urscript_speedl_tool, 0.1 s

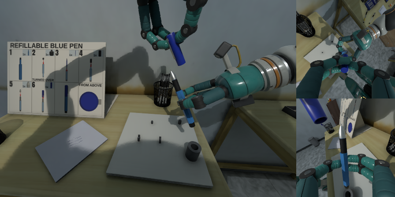R 73 143 216, -85 50 19, 36 29 89, 9, tips 0 -15 129, 12 11 129, -12 11 129. L 52 19 222, 43 90 -7, 56 -32 -77, 1, tips 0 12 130, 12 2 128, -12 -14 131. Base. Head 6 32. Camera 296, 0 52 85, 100 0 0

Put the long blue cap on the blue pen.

speedl(in_tool([-0.037, 0.021, -0.103, 0.13, -0.11, -1.04]), a=5) # right
rq_move(255) # right
set_thumb([0.000, 0.000, 0.000]) # right
set_index([0.000, 0.000, 0.000]) # right
set_middle([0.000, 0.000, 0.000]) # right
speedl(in_tool([0.010, 0.012, 0.025, 0.00, 0.00, 0.00]), a=5) # left
rq_move(255) # left
set_thumb([0.000, 0.000, 0.000]) # left
set_index([0.000, 0.000, 0.000]) # left
set_middle([0.000, 0.000, 0.000]) # left
set_base([0.000, 0.000, 0.00])
set_head([0.00, 0.00])
